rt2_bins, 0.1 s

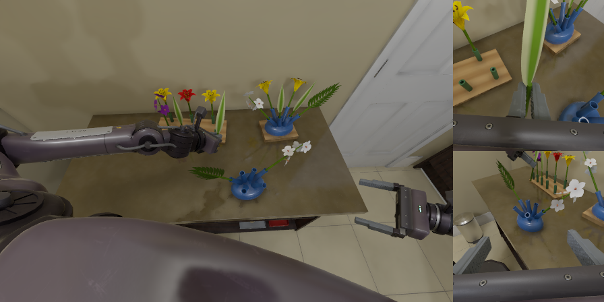R 389 -287 248, 16 91 -37, 98 -17 0, 110. L 507 173 218, 72 -24 -65, -32 -95 0, 7. Base. Camera 122 20 745, 53 16 -83, 29 -96 0

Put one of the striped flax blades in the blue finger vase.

0 128 128 128 128 128 128 0 129 110 129 130 126 132 237 128 128 128
